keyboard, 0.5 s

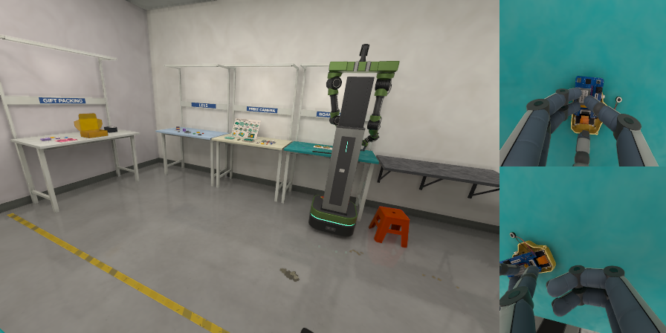R 1329 537 2390, -22 97 3, 92 22 -32, 37, tips 0 -75 146, 12 -22 97, -12 -22 97. L 1209 531 2413, -24 97 2, 11 1 99, 3, tips 0 10 146, 12 -10 147, -12 -10 147. Base. Camera 1369, 2 31 95, 100 -5 0

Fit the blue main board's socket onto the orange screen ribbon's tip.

R> f2 j1 x1 L> d3 f3 s1 l2 x3
